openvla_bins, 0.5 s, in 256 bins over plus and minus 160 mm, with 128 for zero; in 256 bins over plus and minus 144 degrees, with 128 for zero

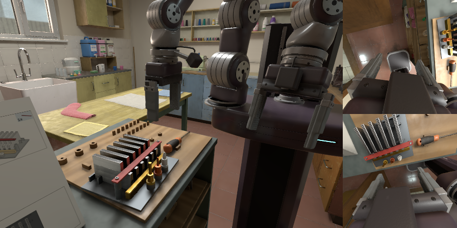R -18 -11 501, -1 94 34, 52 -28 81, 94. L 206 34 364, -23 96 13, -64 -25 73, 94. Base. Camera 365, 1 -94 -33

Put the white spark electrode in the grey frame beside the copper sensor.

done
